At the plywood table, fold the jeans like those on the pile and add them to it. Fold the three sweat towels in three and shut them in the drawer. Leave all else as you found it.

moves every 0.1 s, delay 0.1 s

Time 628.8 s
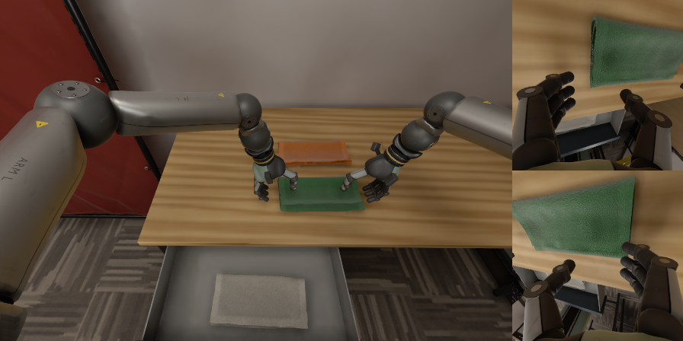C548 R583648357467594499594533500070t500455645i523544647m500543646r477544647e630560287 L521648357532595499595468500070t500544645i523457647m500457647r477457646e436554320 E500549

R512501519e485495516 L512501519
R508501513e487494514 L508501512
R504499506 L503500506
hold
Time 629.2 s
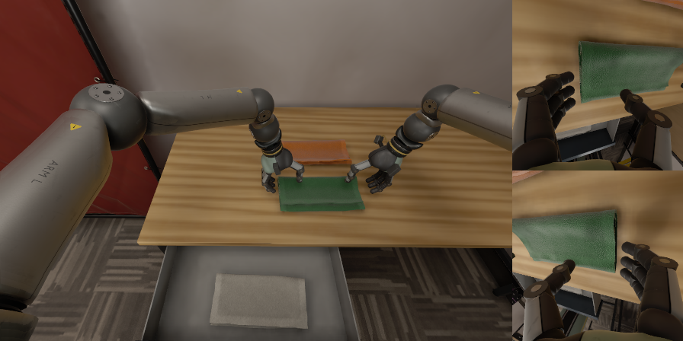C548 R588649365467595500595533500070t500455645i523544647m500543646r477544647e624557294 L526649365532595500595468500070t500544645i523457647m500457647r477457646e447555320 E500549

hold
hold
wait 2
R498499499
hold
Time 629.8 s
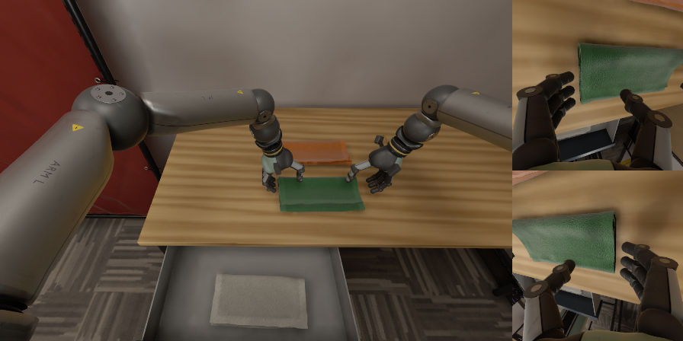C548 R589649365468595500595532500070t500455645i523544647m500543646r477544647e624557294 L526649365532595500595468500070t500544645i523457647m500457647r477457646e448555320 E500549

L498499499
hold
hold
hold
R498504498 L500505498
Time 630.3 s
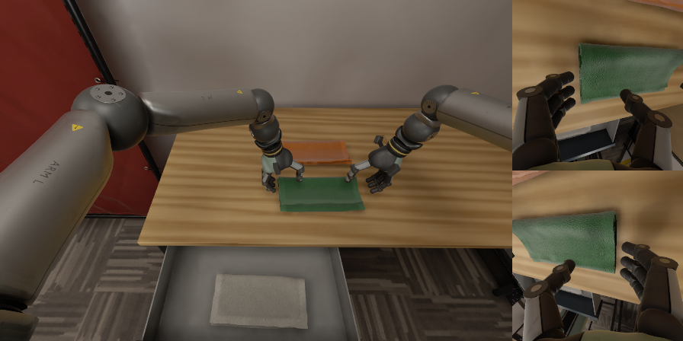C548 R588649365468595500595532500070t500455645i523544647m500543646r477544647e624557294 L526649365532595500595468500070t500544645i523457647m500457647r477457646e448555320 E500549

R497509498 L501510498
R496512498 L501512498
R496512499 L500512498
R497512498 L500512498
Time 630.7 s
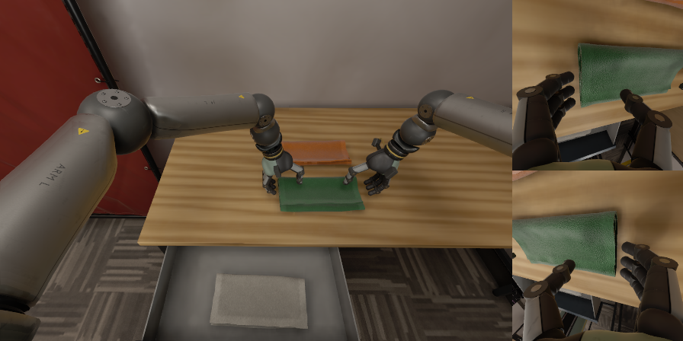C548 R587653365468595500595532500070t500455645i523544647m500543646r477544647e623559295 L527653365532595500595468500070t500544645i523457647m500457647r477457646e449558320 E500549

R497511498501501500500 L500512498
R497511498 L501512498
R497510498 L501511498
R498506499 L500506499500500499500
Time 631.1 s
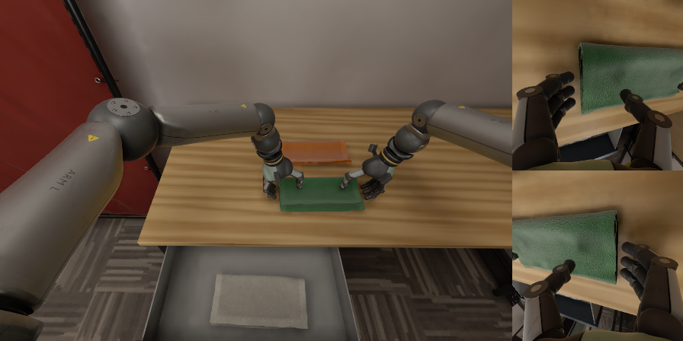C548 R586658364468595500595532499070t500455645i523544647m500543646r477544647e623562295 L527659364532595500595468500070t500544645i523457647m500457647r477457646e450561320 E500549

hold
hold
hold
hold
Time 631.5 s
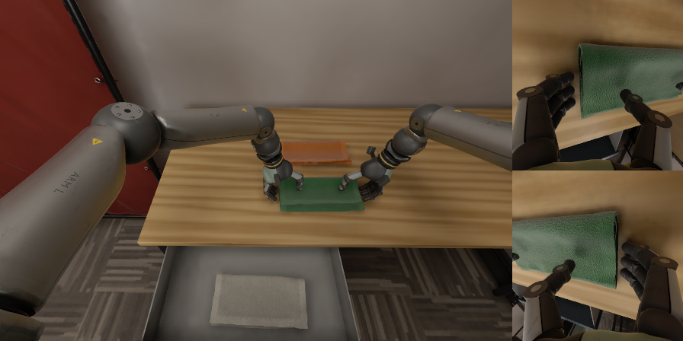C548 R586660364468595501595532499070t500455645i523544647m500543646r477544647e622563295 L528660364533595500595467500070t500544645i523457647m500457647r477457646e451562319 E500549

hold
R499500499
R498501499 L500501499
R497502499 L500502499
R498502499 L500502498
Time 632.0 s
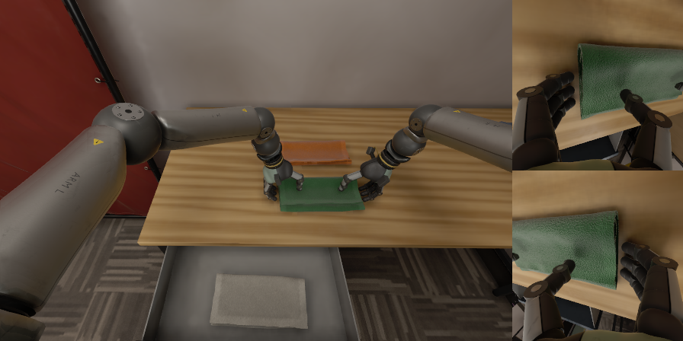C548 R586661364468595501595532499070t500455645i523544647m500543646r477544647e622563295 L528661365533595500595467500070t500544645i523457647m500457647r477457646e451563319 E500549

R497503499i500499500 L500502498
L500503499
L500503499
R498502499r500499500
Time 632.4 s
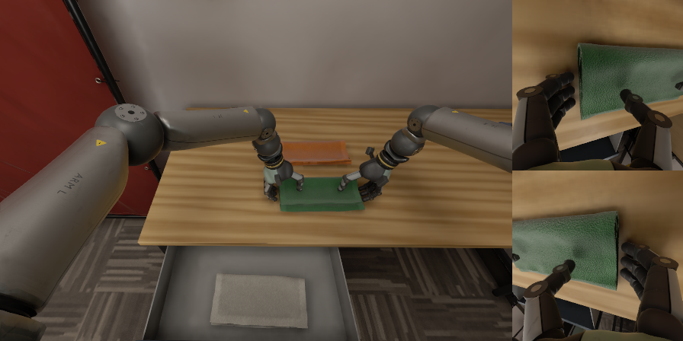C548 R586661365468595501595532499070t500455645i523543647m500543646r477544647e622563296 L528661365532595500595468500070t500544645i523457646m500457646r477457646e452563320 E500549

hold
hold
Rt500503500i500497500m500496500r500497500 Lt500497500i500504500m500504500r500504500
R496502498t500505500i500495500m500495500r500495500 L501502499t500495500i500505500m500505500r500505500
Ri500495500m500495500r500495500 L503502499i500505500m500505500r500505500
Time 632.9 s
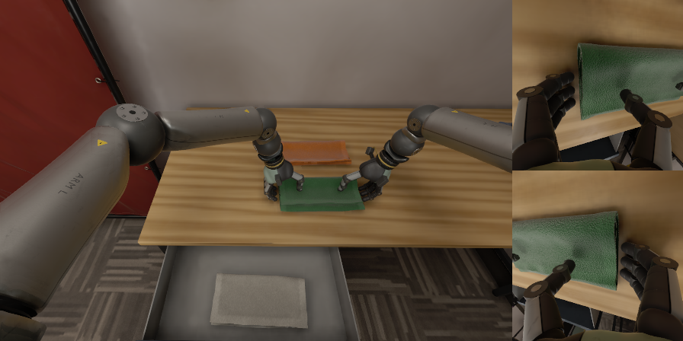C548 R586661365469595501595531499069t500456645i523543647m500543646r477543646e622563296 L528661365532595500595468500069t500544645i523458646m500457646r477458646e452563320 E500549

R496501499t500505499i500495500m500495500r500495500 Lt500495500i500505500m500505500r500505500
R495500499t500505499i500495500m500495500r500495500 L502500498t500495500i500505500m500505500r500505500
R495500499t500505500i500495500m500495500r500495500 L502500498t500495500i500505500m500505500r500505500
R496499499t500505500i500495500m500495500r500495500 L502500499t500495500i500505500m500505500r500505500
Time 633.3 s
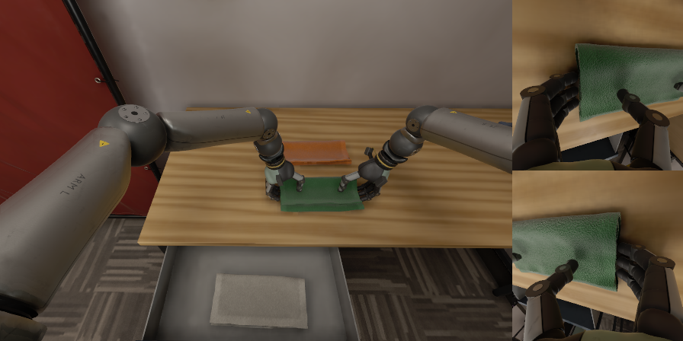C548 R585662365468595501595532499058t500461645i523537646m500537646r477537646e622563296 L529662365532595500595468500057t500539645i523464646m500464646r477464646e453563319 E500549

R496499498t500505500i500495500m500495500r500495500 L501499499t500495500i500505500m500505500r500505500
R496499498t500505500i500495500m500495500r500495500 L501499498t500495500i500505500m500505500r500505500
R497498499t500505500i500495500m500495500r500495500 L502499498t500495500i500504500m500504500r500505500
R497498499t500505500i500495500m500495500r500495500 L502499499t500495500i500504500m500504500r500504500
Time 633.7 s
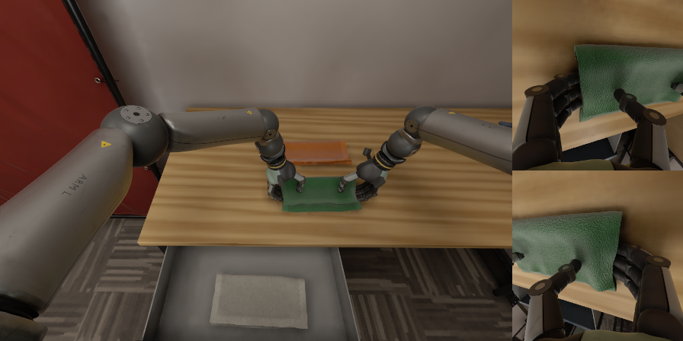C548 R583662364468595501595532499047t500466645i523531646m500531646r477532646e621564296 L530662364533595500595467500047t500534645i523469646m500469646r477469646e454564319 E500549

R496500499t500505500i500495500m500495500r500495500 L501499499t500495500i500504500m500504500r500504500
R496502499t500505500i500495500m500495500r500496500 L500499499t500495500i500504500m500504500r500504500
R497502499t500505500i500496500m500495500r500496500 L500499499t500495499i500504500m500504500r500504500
R498502499t500505500i500495500m500495500r500496500 Lt500495500i500504500m500504500r500504500
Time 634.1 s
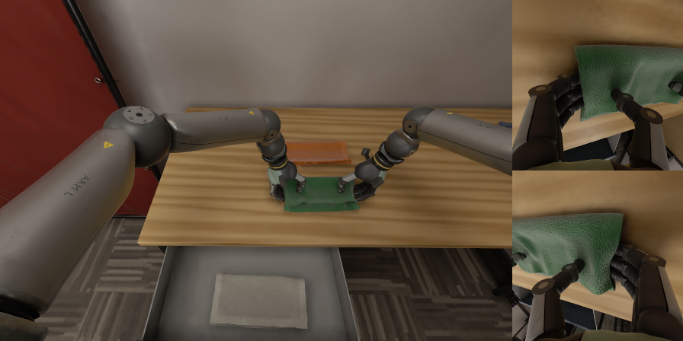C548 R582662364467595501595533499037t500471645i523526646m500526646r477526646e621564296 L531662364533595500595467500037t500529645i523473646m500474646r477474646e455564319 E500549

R499503499t500505500i500496500m500495500r500496500 Lt500495500i500504500m500504500r500504500
R498503499t500505500i500496500m500495500r500496500 Lt500495500i500504500m500504500r500504500
R498503498t500505500i500496500m500496500r500496500 Lt500495500i500504500m500504500r500504500
Rt500505500i500496500m500496500 Lt500495500i500504500m500504500r500504500
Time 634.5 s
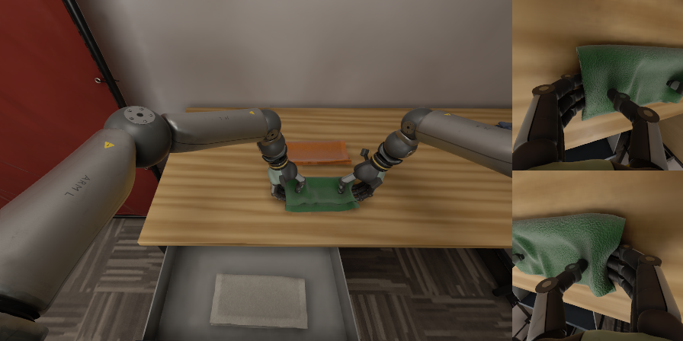C548 R582663365468595501595532499026t500476645i523521646m500520646r477521646e621565297 L532662365533595500595467500027t500523645i523478646m500478646r477478646e455564319 E500549

Rt500505500i500496501m500496501r500497501 L499499499t500495500i500504500m500504500r500504500
Rt500505500i500496501m500496501r500497501 Lt500495500i500504500m500504500r500504500
Rt500506500i500496501m500496501r500497501 Lt500495500i500504500m500504500r500504500
Rt500506500i500495500m500495500r500496501 Lt500495500i500504500m500504500r500504500
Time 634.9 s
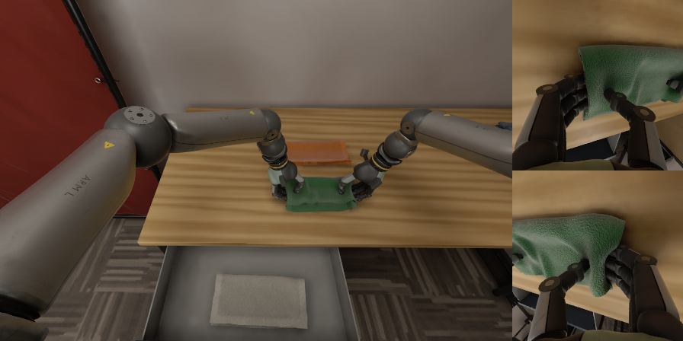C548 R582663365468595501595532499018t500480645i523516647m500516647r477517646e621565297 L532662365533595500595467500018t500518645i523482646m500482646r477482646e455564319 E500549

Rt500506499i500494499m500494499r500495500 Lt500495500i500504500m500504500r500504500
Ri500494499m500494499r500495500 Lt500495500i500505500m500504500r500504500
R499501499499499500500t500502499i500494500m500494500r500494500 Lt500495500m500504500r500504500
Ri500495500m500494500r500494500 Lt500495500i500505500m500504500r500504500
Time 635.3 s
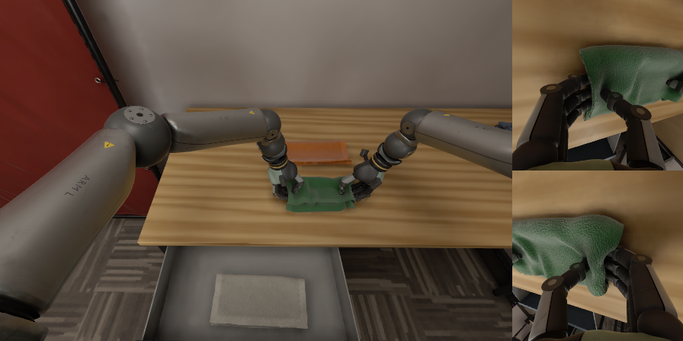C548 R582664365468595501595532499013t500482646i523511647m500513647r477513647e621565296 L531662365533595500595467500008t500513645i523486646m500487646r477487646e455564319 E500549

Ri500495500m500493500r500494500 Lt500495500i500505500m500504500r500505500
R498499498i500494499m500492499r500493499 L499498499t500494500m500505500
R498497497i500494499m500492499r500493499 L499496498t500493499i500505500m500506500r500505500
R498494497i500494499m500491498r500493499 L498493498t500498499i500505500m500507499r500505500
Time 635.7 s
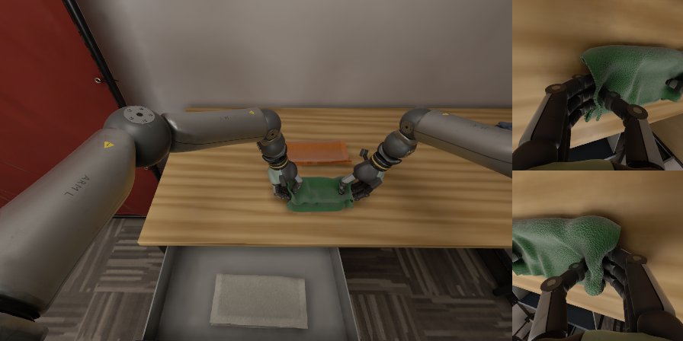C548 R582663365468595500595532500011t500480646i523507647m500509648r477508648e620565297 L531662365533595500595467500004t500510646i523491647m500488647r477491647e455564319 E500549

R498491497t500506498i500498499m500495498r500498499 L498491498i500505500m500503499r500505500
R498487497t500515495i500495498m500492496r500494497 L498488497i500506500r500506500
R498484497t500522491i500491496m500488494r500491495 L498485496t500494497i500501499m500505498r500501499
R497482496t500526488i500489494m500485493r500489494 L497481496t500486493i500505497m500509496r500504497
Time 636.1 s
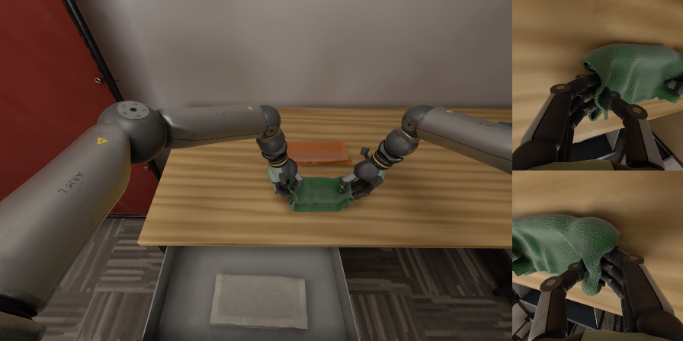C548 R581660364468595500595532500009t500480646i523503647m500507648r477504647e621563296 L531658364533595500595467500004t500511646i523496647m500489648r477496647e453561319 E500549

R497480496i500490495r500490495 L497479496500500501500t500478489i500508495m500513494r500507495
R497479496t500523489 L497480495t500475487i500510495m500515494r500509496
R498481496i500493496 L497481496t500477488m500516494
R497484497 L497484497
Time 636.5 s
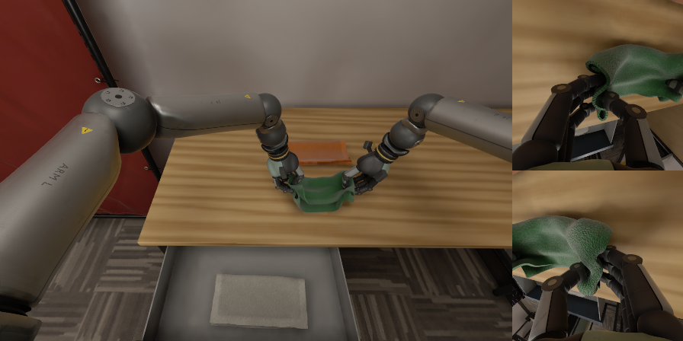C548 R580652363468595500595532500007t500483646i523500645m500507648r477501645e624559294 L530650363532595500595468500002t500507645i523499645m500488648r477501644e450556320 E500549

R497486497 L498487497
R499491497 L498492497
hold
R499499499
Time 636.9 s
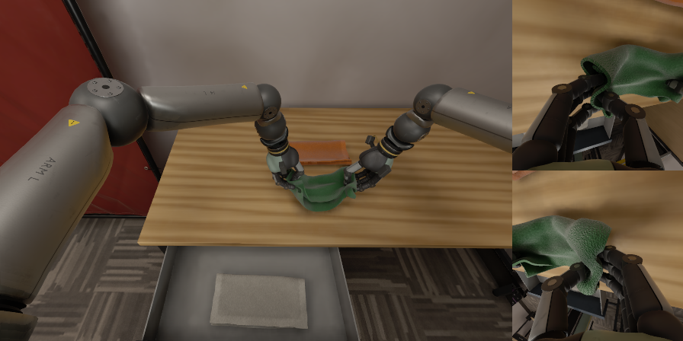C548 R580647362468595500595532500007t500483646i523499645m500507648r477501645e625557293 L530644362532595500595468500001t500506645i523499645m500487648r477504643e448553320 E500549

hold
hold
L499499499
hold
R497497494 L496497494
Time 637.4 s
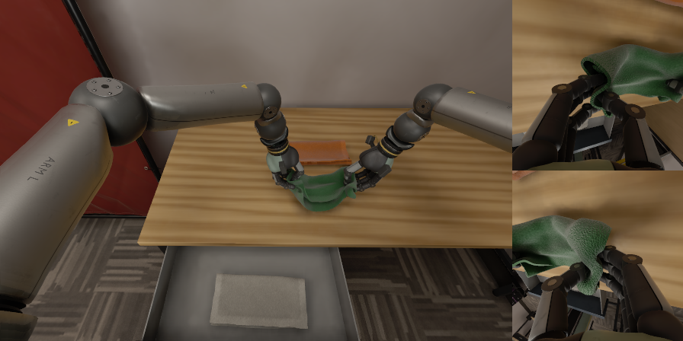C548 R580647362468595500595532500007t500483646i523499645m500507648r477501645e625557293 L530644362532595500595468500001t500506645i523499645m500487648r477504643e448553320 E500549

R493494488 L493495488
R488490481 L488492482500500499500
R484488475 L484490475
R483488472 L482490472
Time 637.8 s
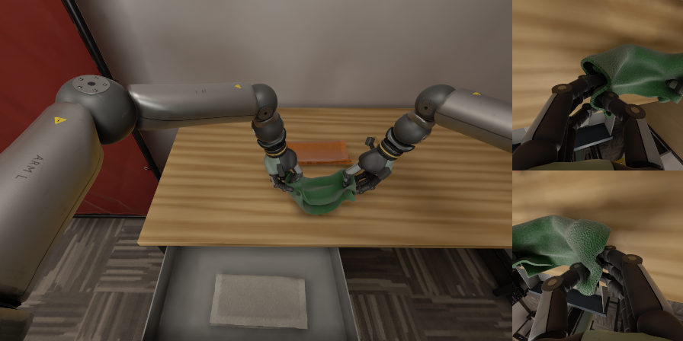C548 R577645357468595500595532500007t500483646i523499645m500507648r477501645e627557290 L527643357532595500595468500001t500506645i523499645m500487648r477504643e442552320 E500549

R483489471 L482491472
R482492471 L482493472
R481495471 L481496472
R481497471 L480498472
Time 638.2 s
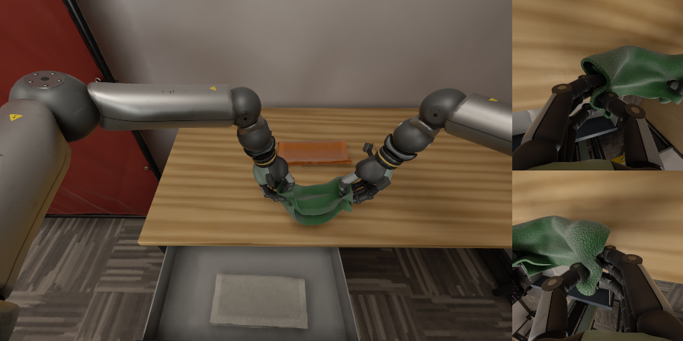C548 R570640345468595500595532500007t500483646i523499645m500507648r477501645e632556284 L520639346533595500595467500001t500506645i523499645m500487648r477504643e430550319 E500549

R480498472 L480499472
R480500472 L480500472
R480502471 L479502472
R480502472 L479502472
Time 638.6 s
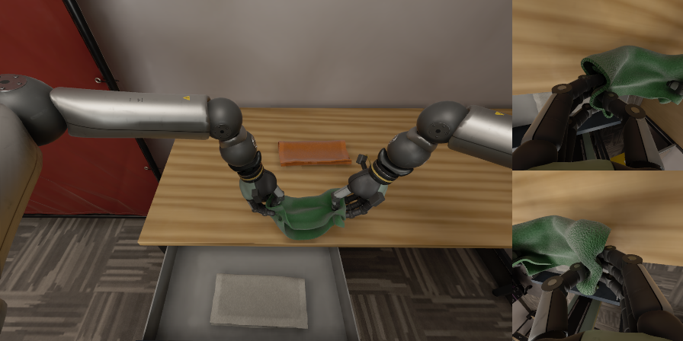C548 R562640333468595500595532500007t500483646i523499645m500507648r477501645e635557281 L512639334533595500595467500001t500506645i523499645m500487648r477504643e419550316 E500549

R480501473e500501500 L480502472
R480501472e500500500 L480502472
R480502471e499501501 L480502472
R481501472 L480502472
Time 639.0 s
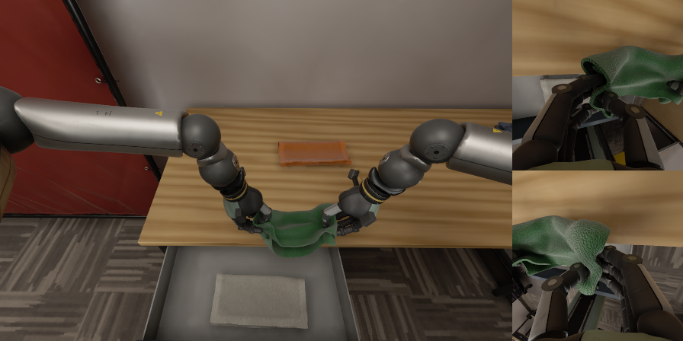C548 R553641321468595500595532500007t500483646i523499645m500507648r477501645e636558280 L503640322533595500595467500001t500506645i523499645m500487648r477504643e409551313 E500549

R480501473 L480502473
R480503472 L480503472
R480501472 L480501472
R481501472 L480502473
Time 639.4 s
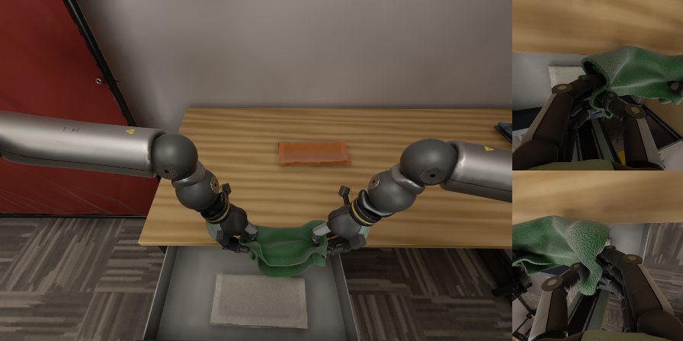C548 R545643309467595500595533500007t500483646i523499645m500507648r477501645e635560281 L494642309533595500595467500001t500506645i523499645m500487648r477504643e400553309 E500549

R481502472 L480503472
R481505473 L481505473e483503488
R482509474 L481509474e483505488
R484516477e488511514 L484516477
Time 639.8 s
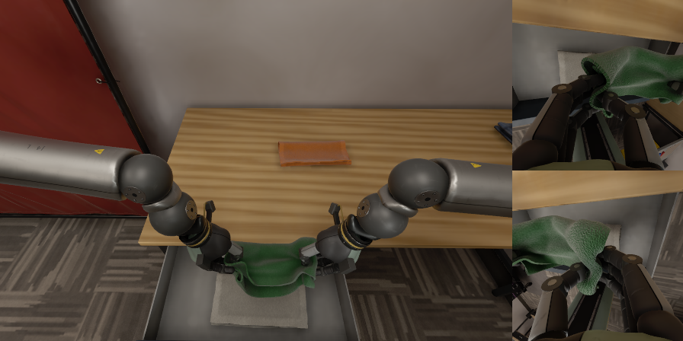C548 R536644298467594500594533500007t500483646i523499645m500507648r477501645e631563286 L486643298533595500595467500001t500506645i523499645m500487648r477504643e392554303 E500549

R487522481 L487522481
R491527487 L492527488
R496530492 L496531492
R498532495 L498532495
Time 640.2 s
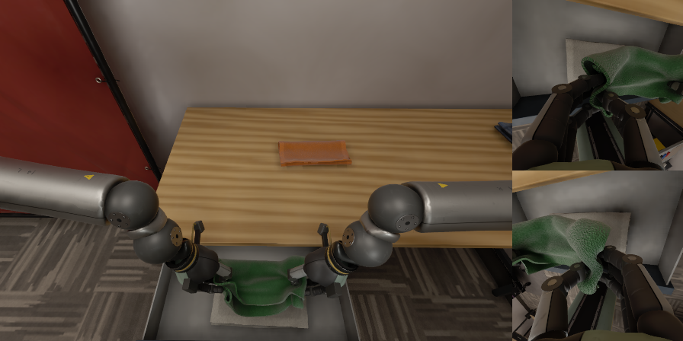C548 R531653290467595500595533500007t500483646i523499645m500507648r477501645e626569291 L481652290533595500595467500001t500506645i523499645m500487648r477504643e388561299 E500549

R498532497 L498532496
R499528497 L498529497
R499525497 L499525498500500499500e498513496
R499519498 L500518499e500508498
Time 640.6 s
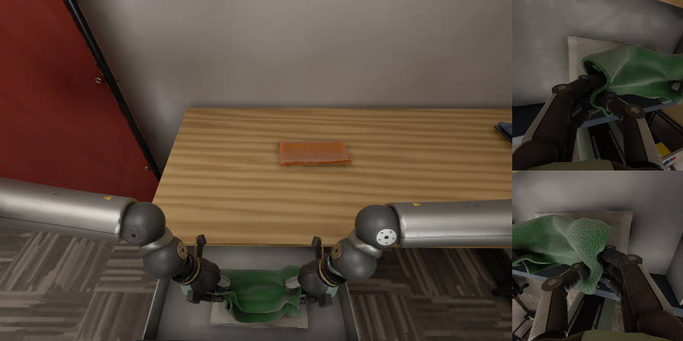C548 R530667288467595499595533500007t500483646i523499645m500507648r477501645e625578289 L479667288532595499595468500001t500506645i523499645m500487648r477504643e387572297 E500549

R500513499 L499513498e500508497
R500507499 L499507498
hold
hold
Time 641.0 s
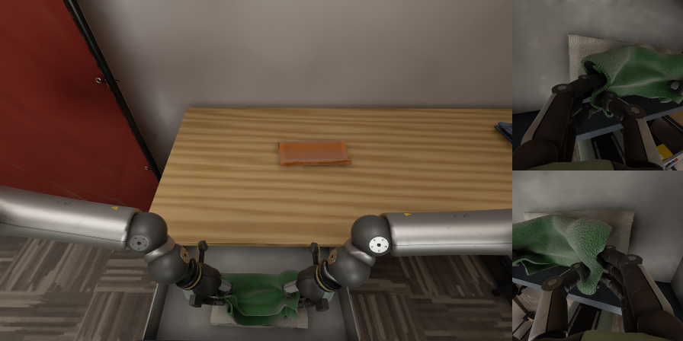C548 R530674288467595500595533500007t500483646i523499645m500507648r477501645e625582288 L479673288533594499594467500001t500506645i523499645m500487648r477504643e387575296 E500549

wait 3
L501499500
R501499500 L502499500
hold
hold
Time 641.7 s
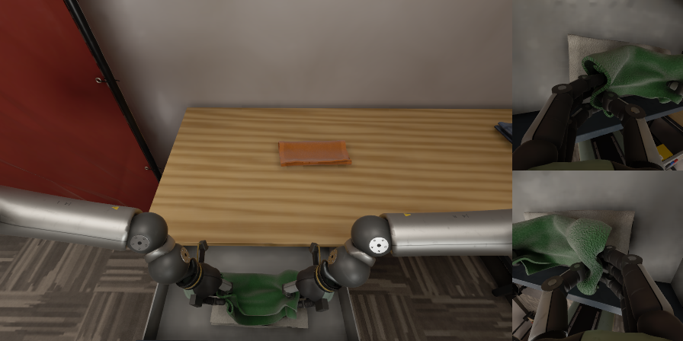C548 R530674288467595500595533500007t500483646i523499645m500507648r477501645e625582288 L480673288533594499594467500001t500506645i523499645m500487648r477504643e387575296 E500549

hold
hold
R500504500 L499504500
R500509500 L499509500
R500510500 L500510501
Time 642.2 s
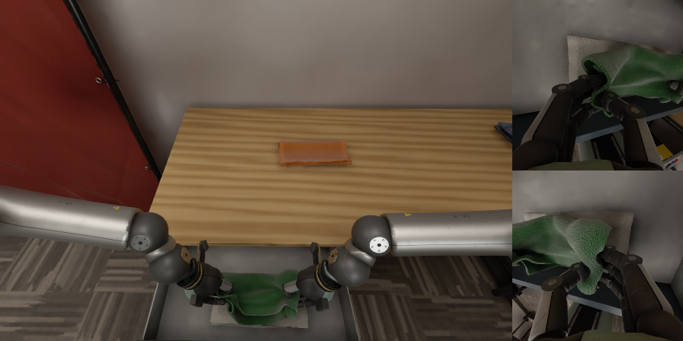C548 R530675288467595500595533500007t500483646i523499645m500507648r477501645e625582288 L480674288533594499594467500001t500506645i523499645m500487648r477504643e387575296 E500549

R501510501 L500510501
R501510502 L499510501
R500509501 L499510501
R500510501 L500510501501500500500
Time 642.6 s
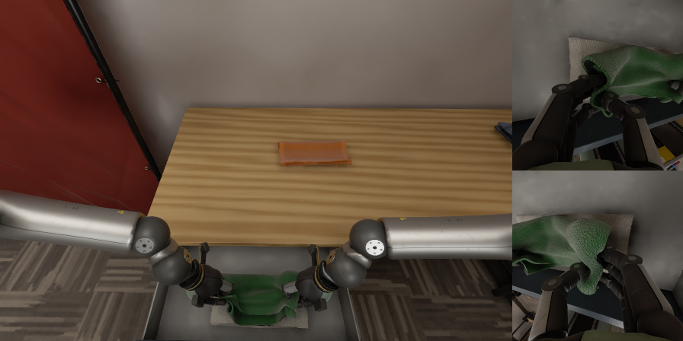C548 R530680289468595500595532500007t500483646i523499645m500507648r477501645e624585287 L479679289533594499594467500001t500506645i523499645m500487648r477504643e387578295 E500549

R500510501 L500510501
R501510501501500500500 L500510501
R501510501 L499510501
R501510501 L499510501
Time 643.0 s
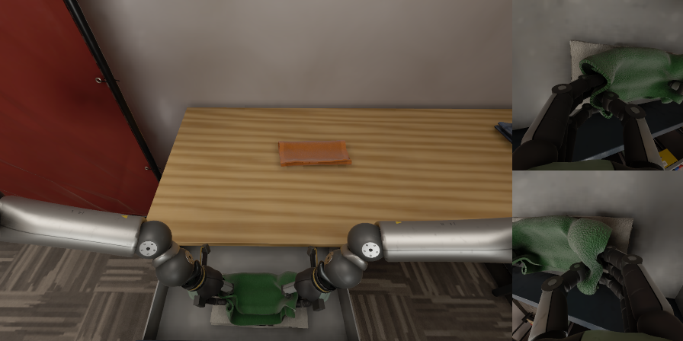C548 R530684290468595500595532500007t500483646i523499645m500507648r477501645e624587286 L479683290533594500594467499001t500506645i523499645m500487648r477504643e388581295 E500549

R500508501e497502502 L500509501
R500505500 L500505500500500501500
hold
hold
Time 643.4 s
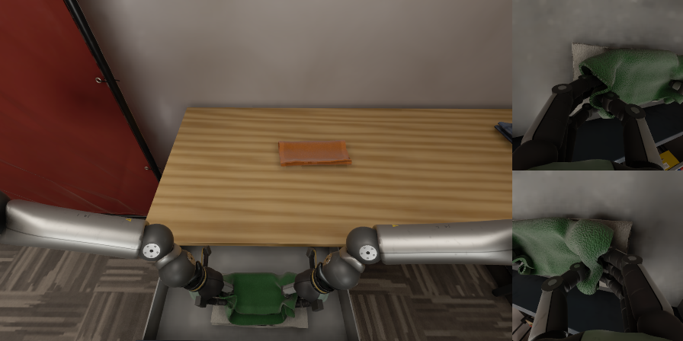C548 R531688290468595500595532500007t500483646i523499644m500507648r477501645e623588286 L479687290532595500595468499001t500506645i523499645m500487648r477504643e389583295 E500549

hold
Ri500494497m500486493r500493496 L500500499500500499500t500481489i500506497m500517493r500501499
Rt500512494i500506501m500497497r500504500 Lt500494495i500495500m500506496r500490502
Rt500490499i500520503m500519500r500525503 Lt500519501i500479503m500486499r500471505
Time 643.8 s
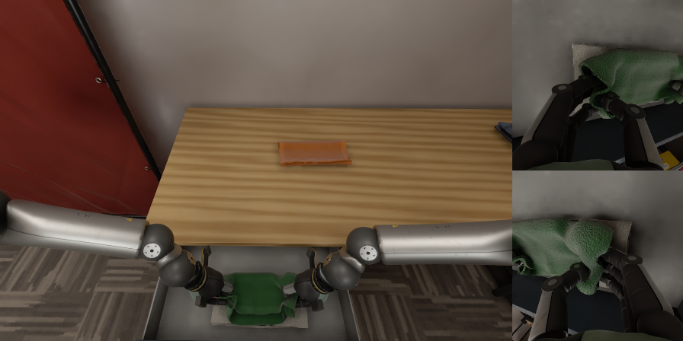C548 R531688290468595500595532500007t500483645i523500645m500507647r477501645e623588286 L479687291533595500595467499001t500506645i523499645m500487648r477504643e389583295 E500549

Rt500474500i500541502m500528500r500537502 L500499499t500534501i500465503m500474499r500457504
Rt500470500i500538501m500527500r500533501 L499499499t500536501m500475499r500466502
R501499500t500477500m500523499r500523499 Lt500528500i500477500m500480499r500477500
R502498500t500489500m500513499 L498498499t500515499i500486498m500490499r500488499
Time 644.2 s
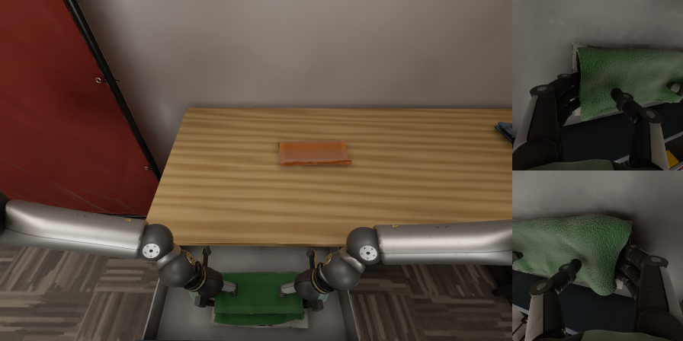C548 R531688290468595500595532500054t500462645i523536647m500534648r477536648e623588286 L479687290533595500595467500052t500534646i523468648m500464647r477466647e388583294 E500549

R503498499r500505499 L497498499
R504498499t500499500i500501500 L496498500
R504498499 L496498500i500498500
R504497499 L495497499
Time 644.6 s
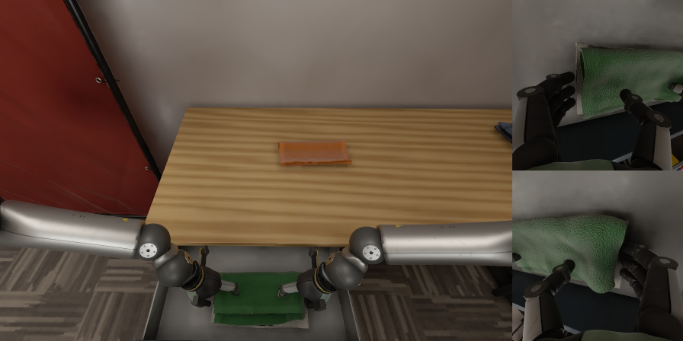C548 R532687290468595500595532500070t500455645i523543647m500543647r477543647e624587285 L477686291533595500595467500069t500544645i523458646m500457647r477457647e387582293 E500549

R505497499 L494497499
R505497499 L494497499
R505497499 L495497499
R505497500 L495497499
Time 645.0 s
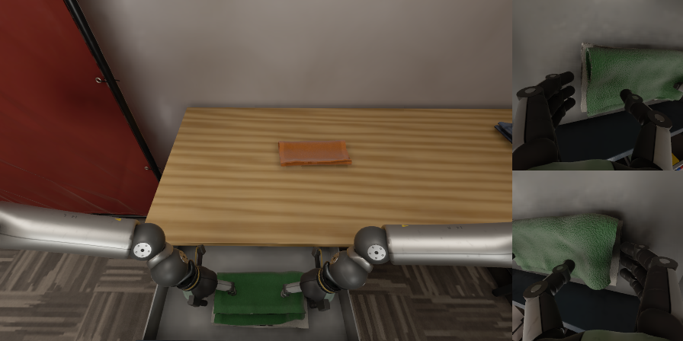C548 R534686290468595500595532500070t500455645i523543647m500543647r477543646e626586284 L475685290533595500595467500070t500545645i523457647m500457647r477457647e385581292 E500549

R505497500 L494497499
R505497499 L495498499
R505498499 L496498500
R504498499 L496498500
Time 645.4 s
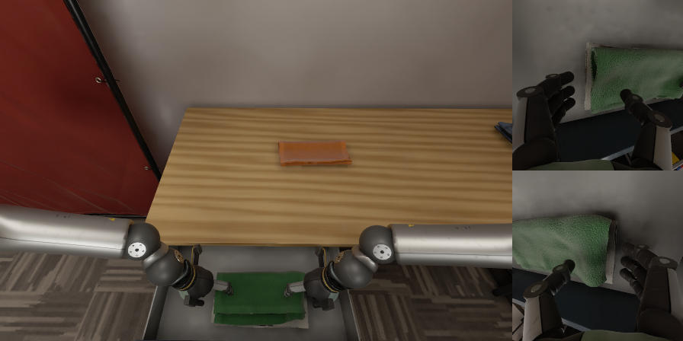C548 R537685290468595500595532500070t500455645i523543647m500543647r477543646e628585282 L473684290533594500594467500070t500545645i523457647m500457647r477457647e383580290 E500549

R503498499 L496498499
R502499499
R502498499 L498498499
R502493499 L498493500
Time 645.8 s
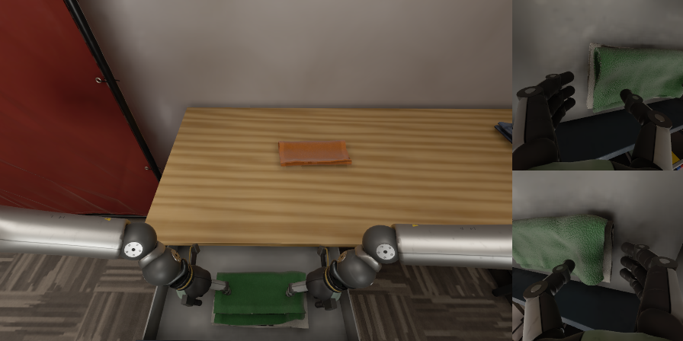C548 R538685290468595500595532500070t500455645i523543647m500543647r477543646e629584281 L472684290533594500594467500070t500545645i523457647m500457647r477457647e382579289 E500549

R502488499 L498488499
R502484499 L498483499
R503481500 L497481500
R503483499 L498483499e497489500
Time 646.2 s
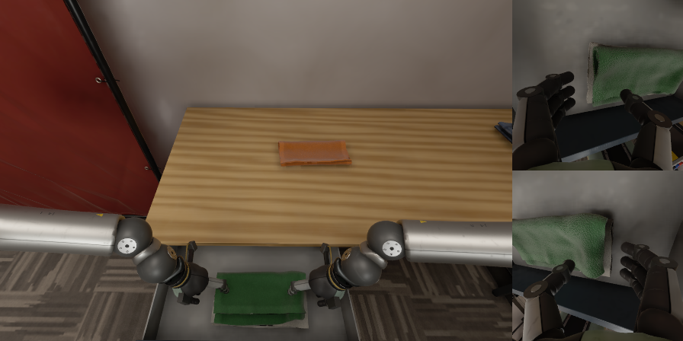C548 R539679290467595500595533500070t500455645i523543647m500543647r477543646e631581281 L470678291533594500594467500070t500545645i523457647m500457647r477457647e380576288 E500549

R501488499 L498488499e498490501
R501493499499500500500 L499493499
hold
hold
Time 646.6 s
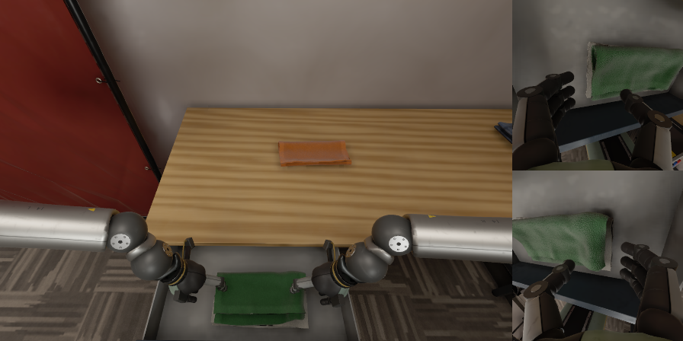C548 R540675290467595500595533500070t500455645i523543647m500543647r477543646e632578280 L470674291533594500594467500070t500545645i523457647m500457647r477457647e379572288 E500549

hold
R497500498
R494501497
R491502496
R489502495
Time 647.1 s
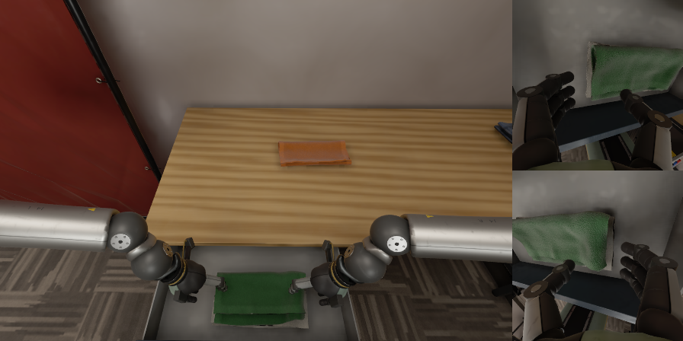C548 R538675290467595500595533500070t500455645i523543647m500543647r477543646e631579281 L470674290533595500595467500070t500545645i523457647m500457647r477457647e379572288 E500549

R489502494
R489502494501500500500
R489502494
R488502494
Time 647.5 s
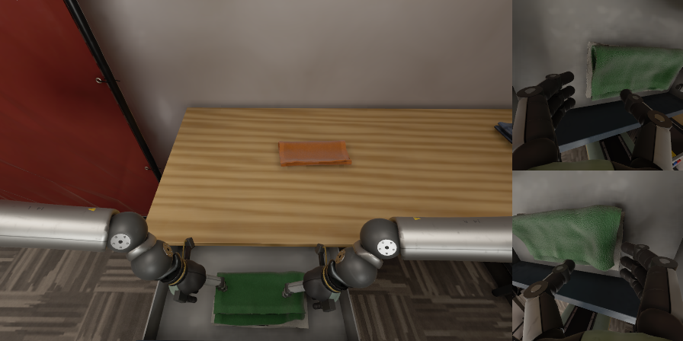C548 R534676288468595500595532500070t500455645i523543647m500543647r477543646e628582284 L470674290533594500594467500070t500545645i523457647m500457647r477457647e379572288 E500549

R488502495
R489503495
R492506496
R495509497e493505505
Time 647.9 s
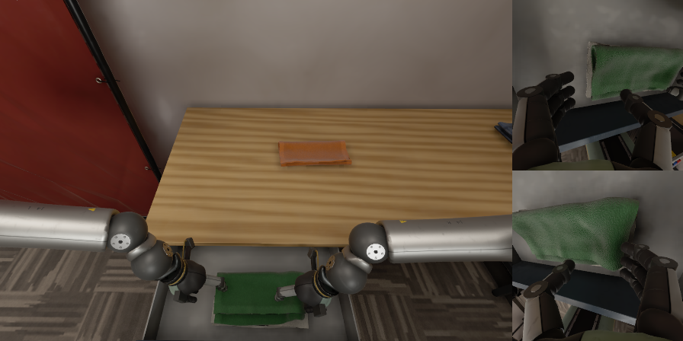C548 R528678286467595500595533500070t500455645i523543647m500543647r477543646e624585287 L470674290533594500594467500070t500545645i523457647m500457647r477457647e379572288 E500549

R499511498
R501511499
R502512499
R503512499
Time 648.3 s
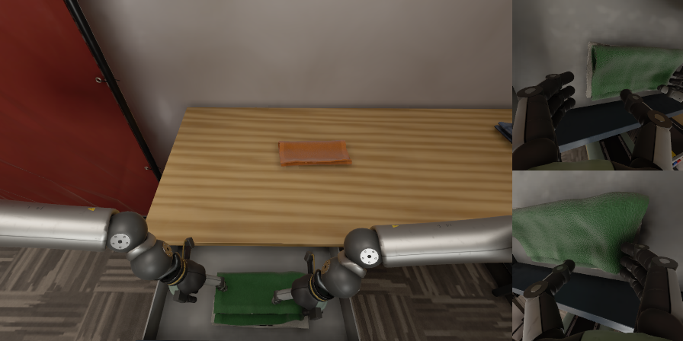C548 R527682285468595500595532500070t500455645i523543647m500543647r477543646e622587288 L470674290533594500594467500070t500545645i523457647m500457647r477457647e379572288 E500549

R506508499
R510504500
R512502499
R513500499
